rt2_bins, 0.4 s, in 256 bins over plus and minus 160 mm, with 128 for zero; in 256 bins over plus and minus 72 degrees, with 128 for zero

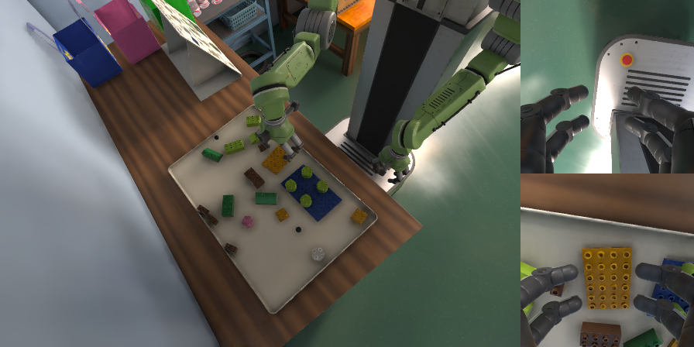R 416 -34 807, 0 0 -100, -17 99 0, 54, tips 18 -35 135, 18 35 134, -18 35 134, -18 -35 135. L 124 192 559, 0 0 -100, 11 -99 0, 40, tips 18 28 146, 18 -28 146, -18 -28 146, -18 28 146. Base. Camera 640 332 1516, -15 -43 -89, -77 62 -17

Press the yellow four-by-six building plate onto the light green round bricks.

0 129 130 108 128 128 129 146 128 128 128 128 128 128 128 128 128 128 128 128 128 128 128 128 128 128 174 128 128 128 128 128 128 128 128 128 128 128 128 128 128 128
